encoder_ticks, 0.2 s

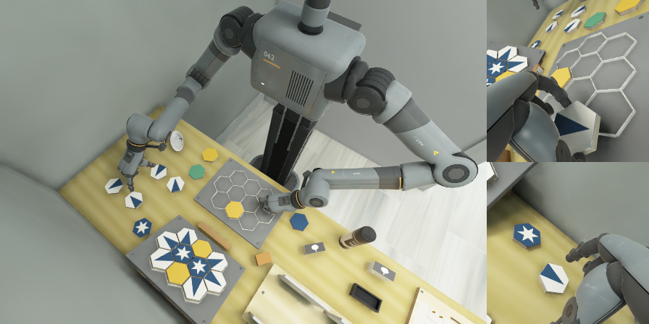R joints 8 34 -14 106 21 -69 23, 583 -298 1029, 0 0 -100, 100 1 0, 71, tips 17 -13 122, 29 105 123, 6 44 75, -13 40 67. L joints 1 78 -56 134 22 -25 25, 353 166 965, 2 -5 -100, -63 77 -5, 40, tips 16 -9 118, 27 -86 119, 6 -45 64, -14 -43 56. Torso joints 849. Base. Camera 649 210 1845, -39 -26 -89, -60 80 3
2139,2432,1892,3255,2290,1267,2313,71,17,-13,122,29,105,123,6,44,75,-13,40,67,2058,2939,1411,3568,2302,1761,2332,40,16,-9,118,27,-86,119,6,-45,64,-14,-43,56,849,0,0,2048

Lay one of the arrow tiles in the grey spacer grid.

2138,2432,1892,3256,2291,1267,2313,71,17,-13,122,29,105,123,6,44,75,-13,40,67,2244,2974,1250,3580,2490,1803,2119,25,17,-17,118,26,-75,119,6,-45,64,-13,-42,56,849,0,0,2048
